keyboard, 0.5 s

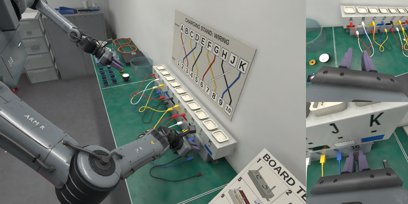R 186 658 520, 72 64 27, 36 0 -93, 15. L -190 527 1011, 77 64 1, 1 0 -100, 30. Base. Camera 713, 0 61 79, 100 -1 0

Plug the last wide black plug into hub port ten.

R> d20 r2 w7 x15
